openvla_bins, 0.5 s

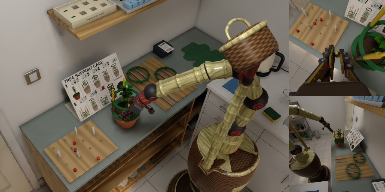R -115 108 1507, -55 46 70, 25 -71 66, 12. Camera 1463, 6 -66 -75

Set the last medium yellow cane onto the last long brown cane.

190 65 153 126 143 145 0
